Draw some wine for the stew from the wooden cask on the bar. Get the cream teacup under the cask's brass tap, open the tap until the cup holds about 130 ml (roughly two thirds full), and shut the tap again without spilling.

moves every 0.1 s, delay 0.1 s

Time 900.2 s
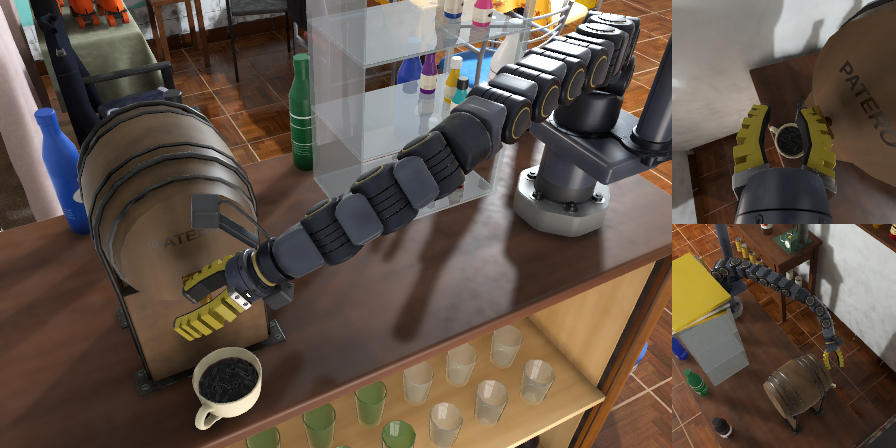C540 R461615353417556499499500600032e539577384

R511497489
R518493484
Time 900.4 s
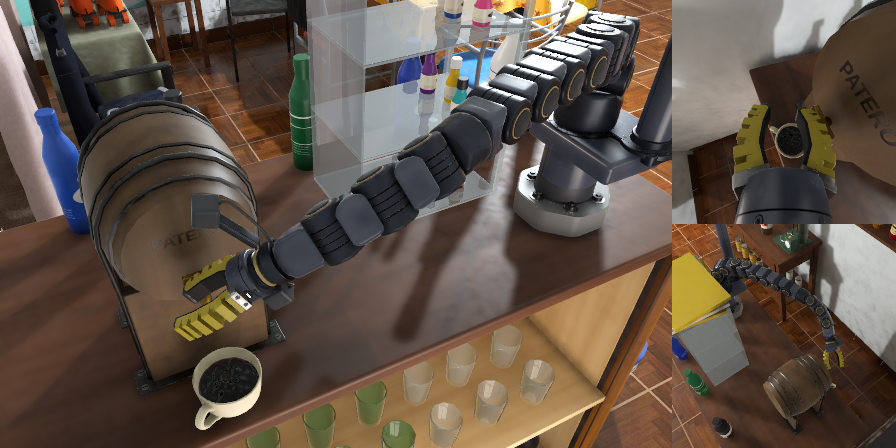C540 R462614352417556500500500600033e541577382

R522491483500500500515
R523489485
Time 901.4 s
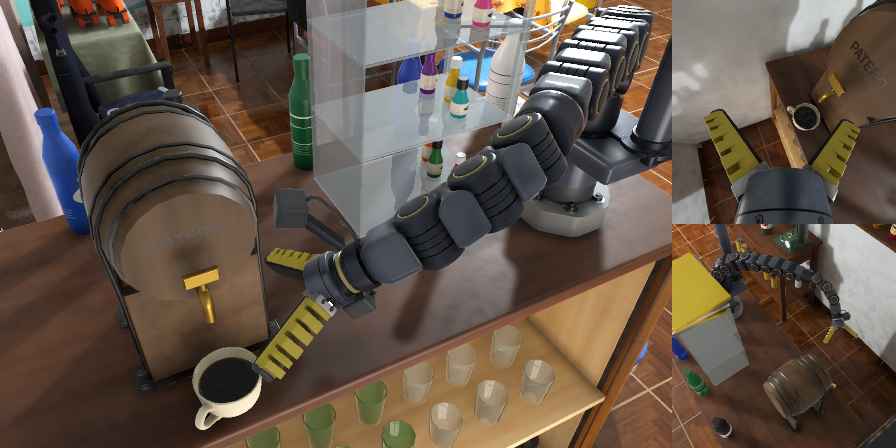C540 R481605341417556499500501600088e554567377

hold
hold
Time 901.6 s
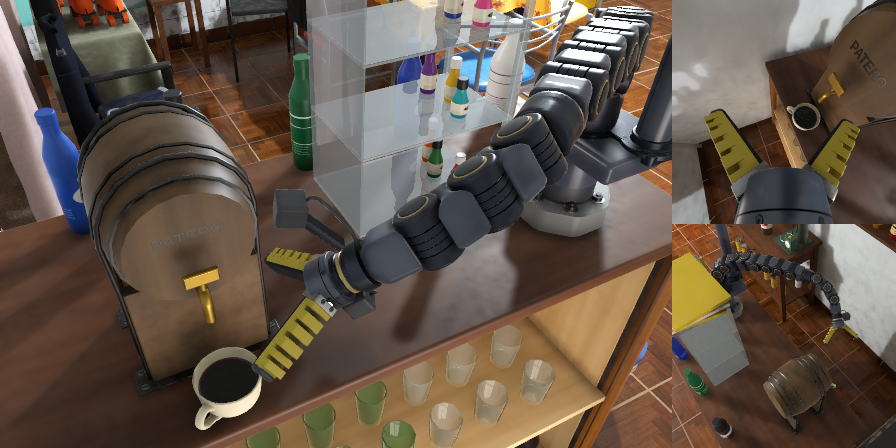C540 R481605341417556499500500600088e554567377

hold
hold
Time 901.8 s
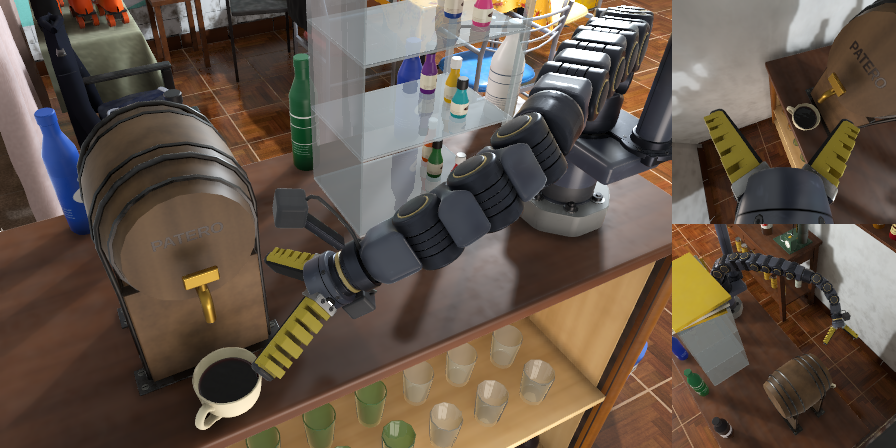C540 R481605341417556499500500600088e554567377

hold
hold
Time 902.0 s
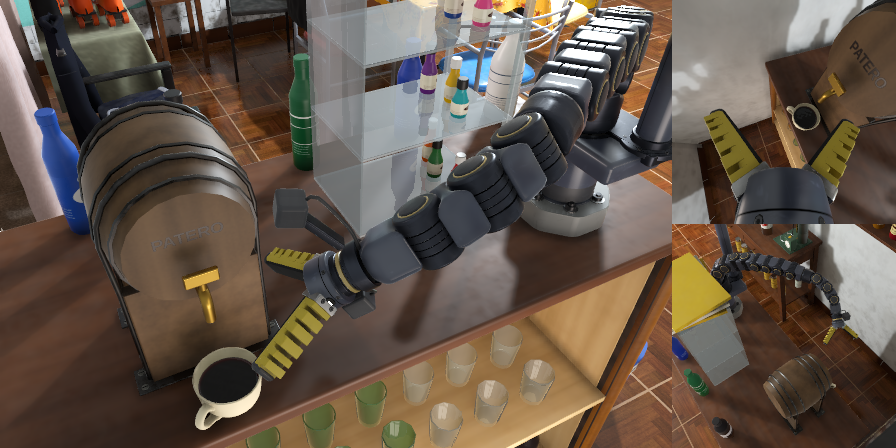C540 R481605341417556499500500600088e554567377

hold
hold
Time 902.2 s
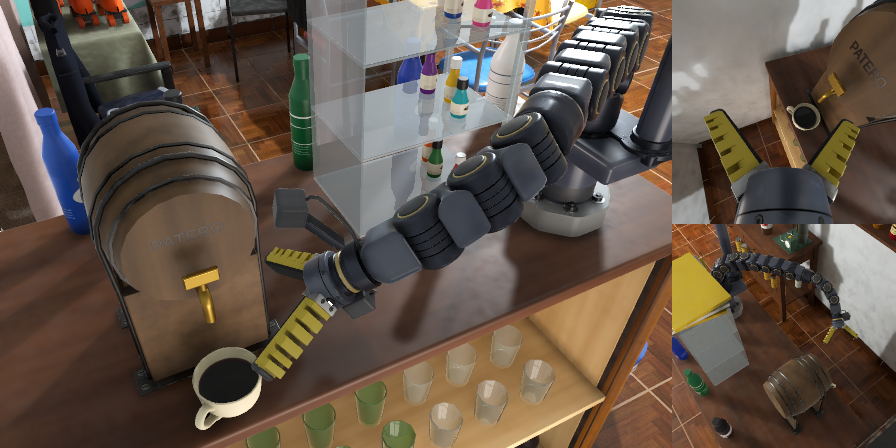C540 R481605341417556499500500600088e554567377

hold
hold
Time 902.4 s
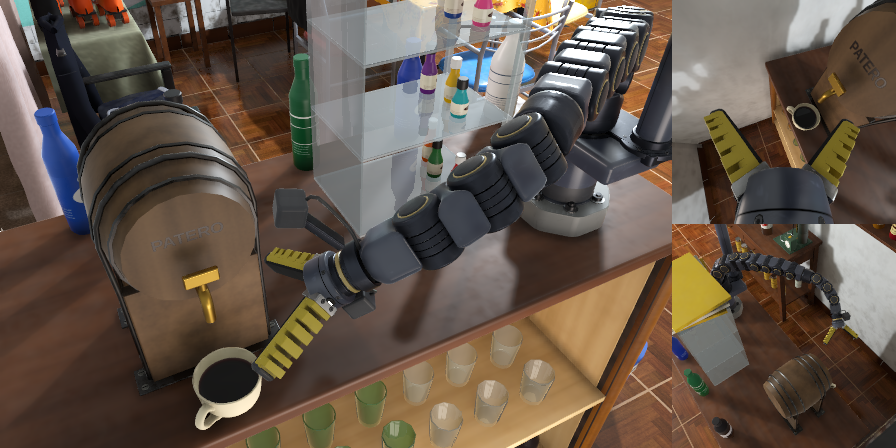C540 R481605341417556499500500600088e554567377

hold
hold
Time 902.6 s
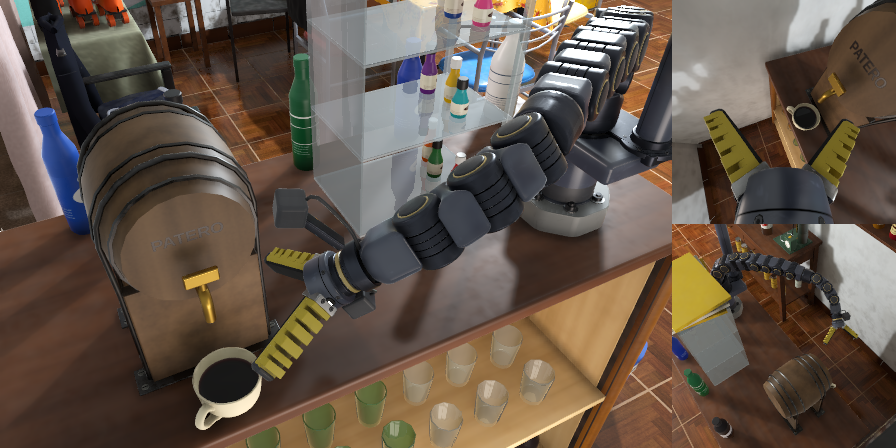C540 R481605341417556499500500600088e554567377

hold
hold
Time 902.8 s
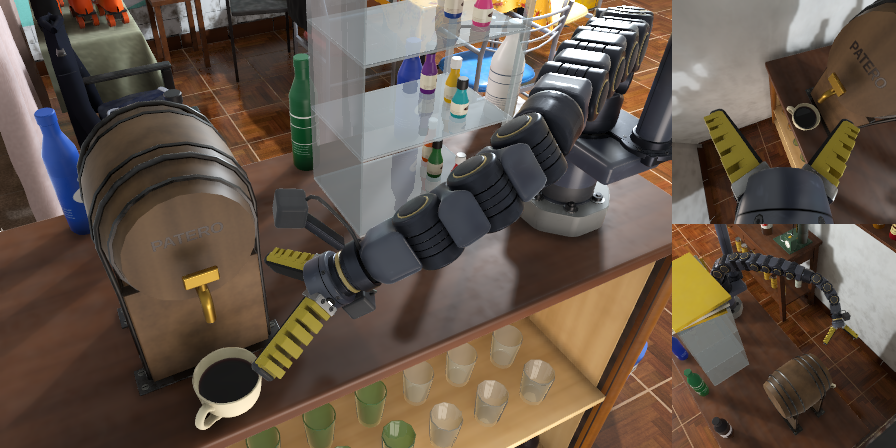C540 R481605341417556499500500600088e554567377

done
